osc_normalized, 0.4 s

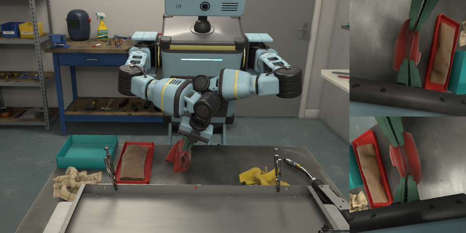R 466 -58 96, -34 -30 -89, 0 95 -32, 4. L 378 -58 99, 38 -30 -87, -1 -95 32, 2. Base. Camera 1607 -66 659, -93 -3 -36, -3 100 1

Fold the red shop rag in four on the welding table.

[-0.025, 0.207, -0.169, -0.105, -0.005, 0.008, 1.00, -0.020, 0.208, -0.176, -0.105, 0.006, -0.010, 1.00, 0.000, 0.000, 0.000]
